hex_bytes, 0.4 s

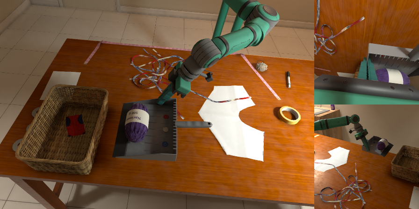R 49 640 568, -46 89 4, -7 1 -100, 2. Camera 799, 4 76 65, 100 -5 0

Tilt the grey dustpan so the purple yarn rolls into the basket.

3ED7A98FE7FE783803FF9
